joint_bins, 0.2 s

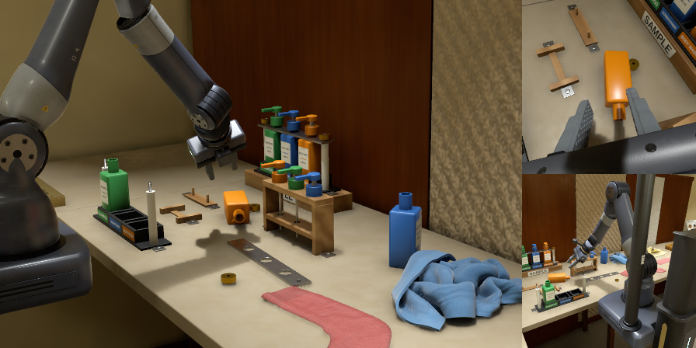R joints -2 37 104 77 36 33, 532 145 137, 39 59 -71, 92 -22 32, 42. Torso joints 494. Base. Camera -243 -1394 549, 48 85 -24, 87 -50 -3

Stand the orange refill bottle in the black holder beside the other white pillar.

136 135 138 166 120 95 98 128 128 128 128
